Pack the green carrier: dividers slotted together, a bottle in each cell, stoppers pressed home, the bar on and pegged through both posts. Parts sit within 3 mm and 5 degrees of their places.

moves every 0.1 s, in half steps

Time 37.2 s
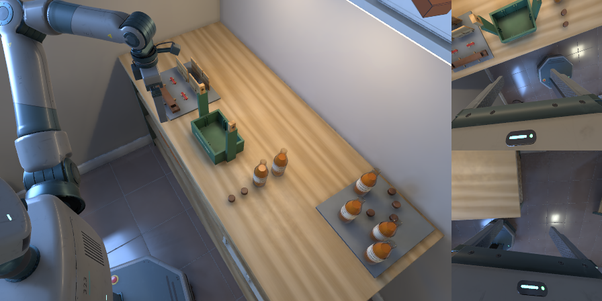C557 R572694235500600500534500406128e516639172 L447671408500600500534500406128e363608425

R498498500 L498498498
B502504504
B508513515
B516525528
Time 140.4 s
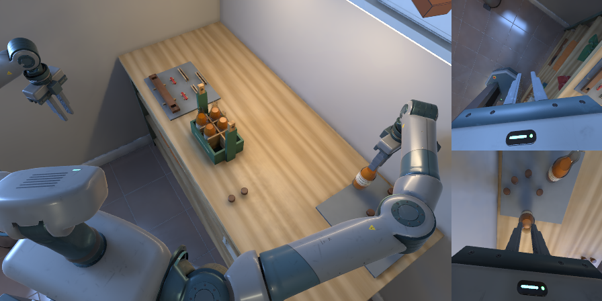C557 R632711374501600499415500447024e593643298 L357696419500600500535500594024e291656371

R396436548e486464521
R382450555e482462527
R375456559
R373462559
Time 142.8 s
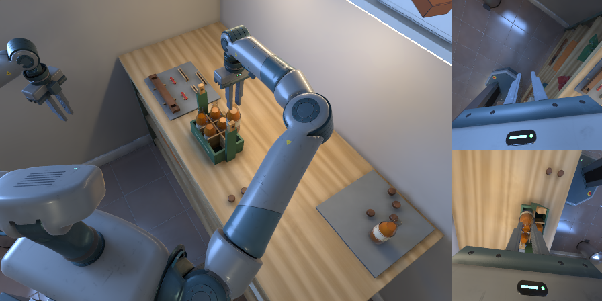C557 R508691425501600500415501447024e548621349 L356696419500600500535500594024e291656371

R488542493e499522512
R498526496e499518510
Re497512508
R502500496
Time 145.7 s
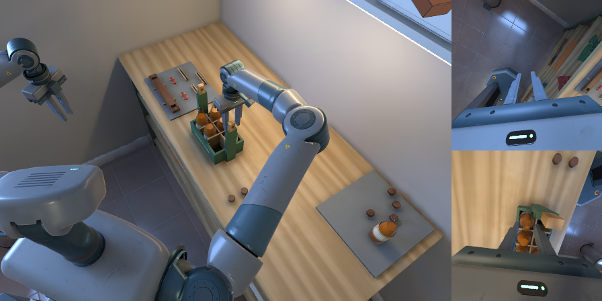C557 R508720425500600500415500447042e550635353 L356696419500600500535500594024e291656371

R502452498
R510432501
R524426504
R546432499
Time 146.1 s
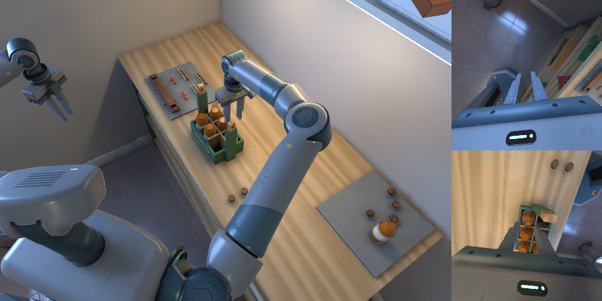C557 R510709426500600500415500447042e550631352 L356696419500600500535500594024e291656371

R571442495
R592454475
R606466454e560486444
R609476434e574490429
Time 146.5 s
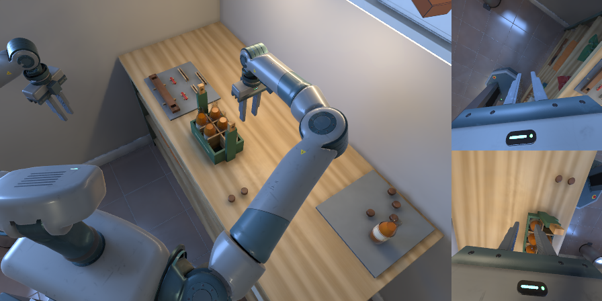C557 R525702422500600500415500447042e558628345 L357696419500600500535500594024e291656371

R610482422e576492421
R607488414e577498416
R607490412e575504411
R605494410e569504409
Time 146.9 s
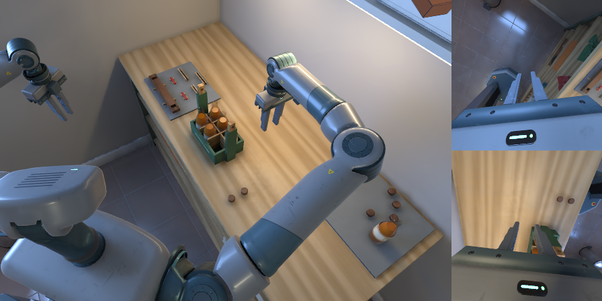C557 R544700408500600501415500447042e572627330 L356696419500600500535500594024e291656371

R605496410
R603496407
R603496407
R603496407
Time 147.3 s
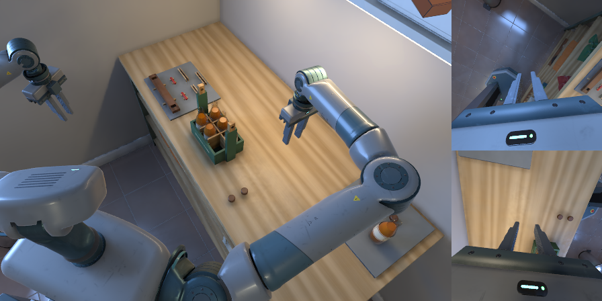C557 R561699393500600501415500447042e583628312 L357696419500600500535500594024e291656371

R603496407
R601498407e539518407
R601496407e533516410
R601496407
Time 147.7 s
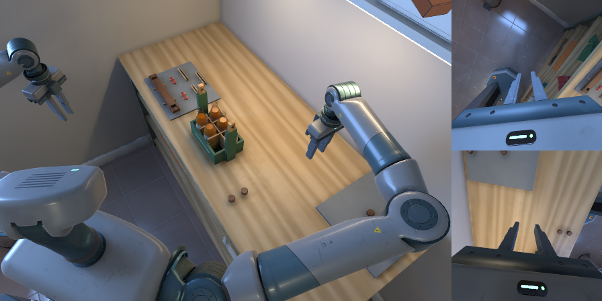C557 R579699378500600500415500447042e591632295 L357696419500600500535500594024e291656371

R601498407
R601498407
R601498407
R601498407
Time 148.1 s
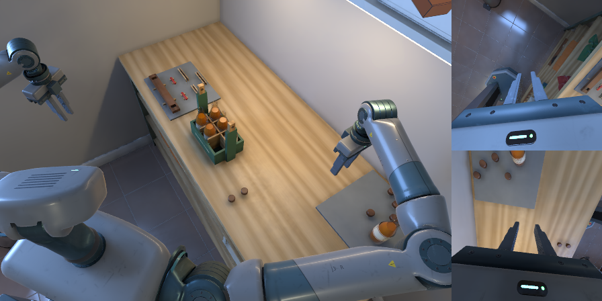C557 R597699362500600501415500447042e595637279 L357696419500600500535500594024e291656371

R601498407e510524427
R601498407498502500500
R599500407
R601502407
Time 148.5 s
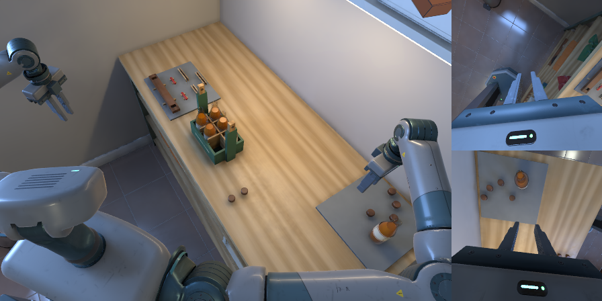C557 R612699349499600500415500448042e597642265 L357696419500600500535500594024e291656371

R599506409
R599512409
R595518411
R582530424
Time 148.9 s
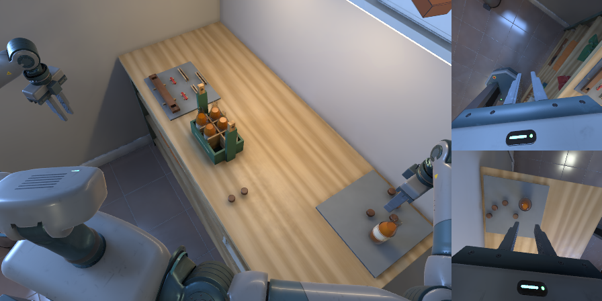C557 R631701332499600500415499448042e597648256 L357696419500600500535500594024e291656371

R565540439
R541548461
R522548480e499506490
R507534492e498502494
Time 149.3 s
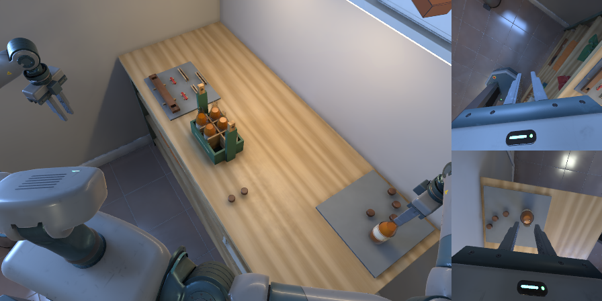C557 R639710326499600500415499448042e597651252 L357696419500600500535500594024e291656371

hold
hold
hold
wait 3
R496498500
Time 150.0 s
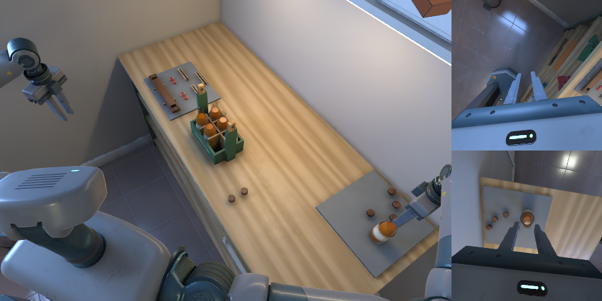C557 R639711326500600500415500448042e597652252 L357696419500600500535500594024e291656371

R494498500
hold
hold
hold
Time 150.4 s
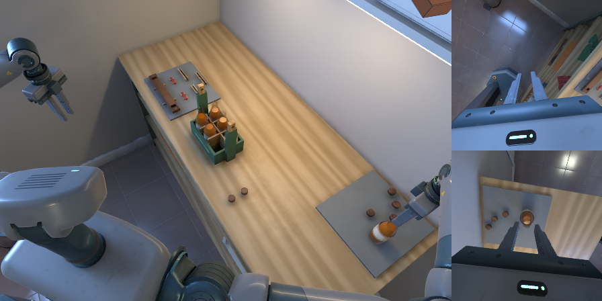C557 R638711326500600500415500448042e597652252 L357696419500600500535500594024e291656371

R498516496
R496534496
R496546494
R498544496
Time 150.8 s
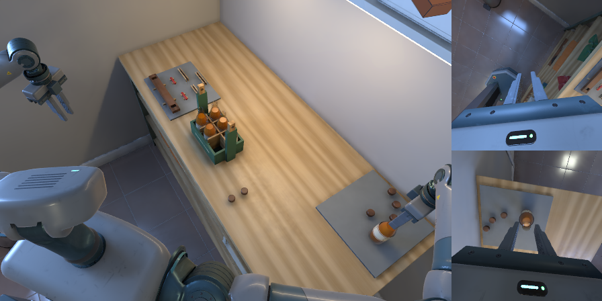C557 R638716325500600499415500448042e597653251 L357696419500600500535500594024e291656371

R498530498
hold
hold
hold
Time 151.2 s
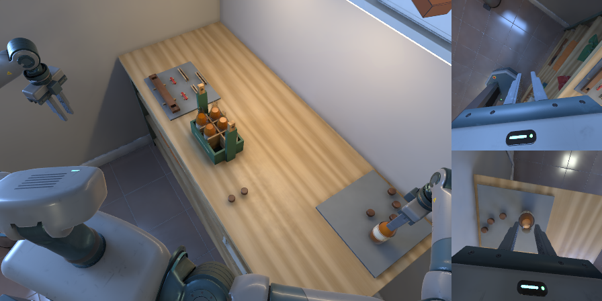C557 R638720325500600499415500448042e597654251 L357696419500600500535500594024e291656371

R498498498502500500460
R498498498502500500460
R498498498500500500463
hold
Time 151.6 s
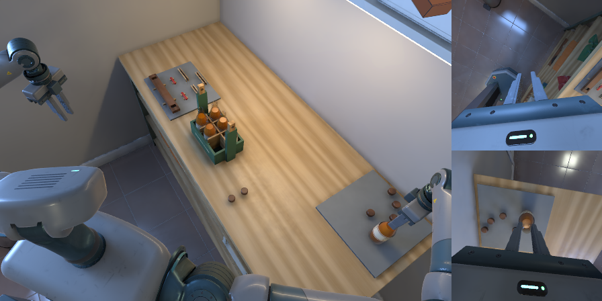C557 R638720325500600500415500448024e597654250 L357696419500600500535500594024e291656371

hold
hold
R498476498
R494452500
R475432510
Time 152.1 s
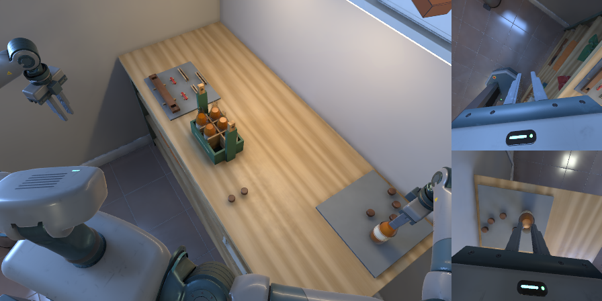C557 R638717325500600499415499448025e597654251 L357696419500600500535500594024e291656371

R450426522
R419432538
R394442548
R380452555e500474524
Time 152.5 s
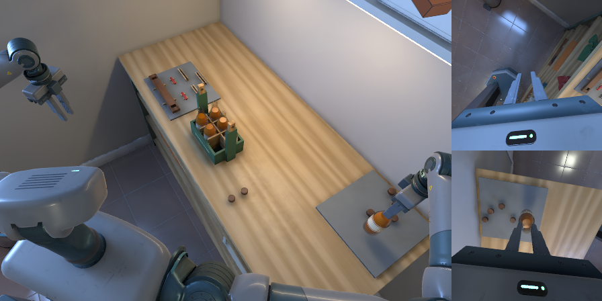C557 R626706331500600500415500448024e597651252 L357696419500600500535500594024e291656371

R373462557e500470528
R371468559e499466534
R371472559e499462544
R369474558
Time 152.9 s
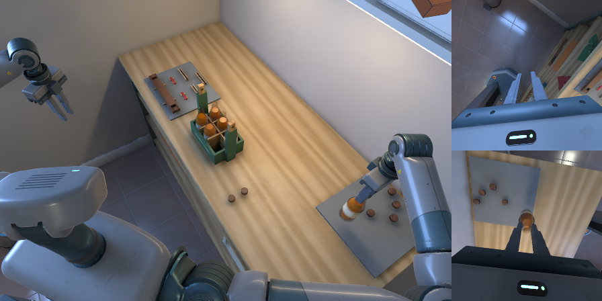C557 R608701340500600500415500448024e597646257 L357696419500600500535500594024e291656371

R369474558
R369476558
R371476559
R369476558e488450581
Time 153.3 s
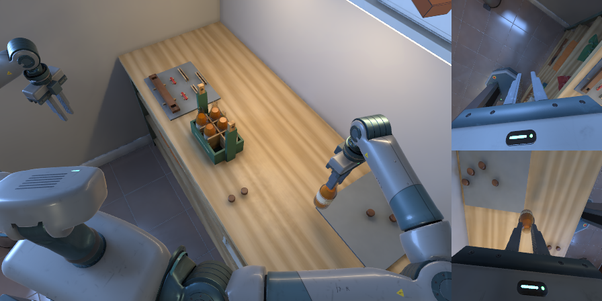C557 R583697351500600499415500448024e596639268 L357696419500600500535500594024e291656371

R369478560e483446587
R369478560e477444595
R369478560e473448598
R371478560e466450602
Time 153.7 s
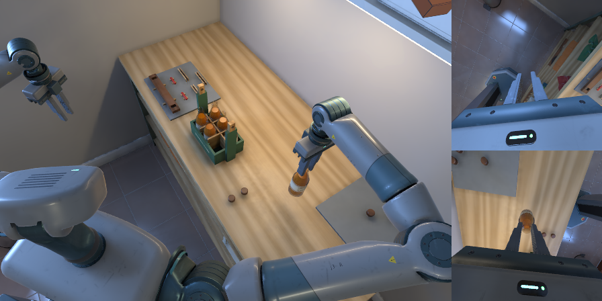C557 R561694362500600499415500448024e593630283 L357696419500600500535500594024e291656371

R371478559e460450603
R371478559e452450607
R371478559e446452608
R371478560e440454610
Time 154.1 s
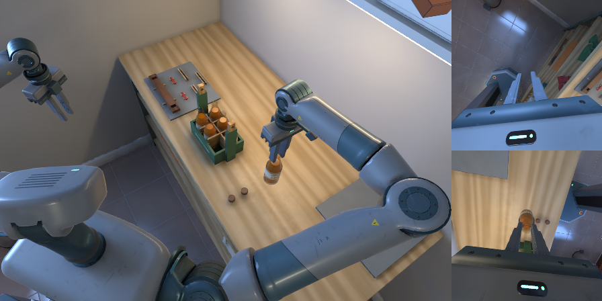C557 R540691372500600499415500448024e585622300 L357696419500600500535500594024e291656371

R371478562e431458611
R373478563e426460607
R375480563e420464604
R375478565e414468602
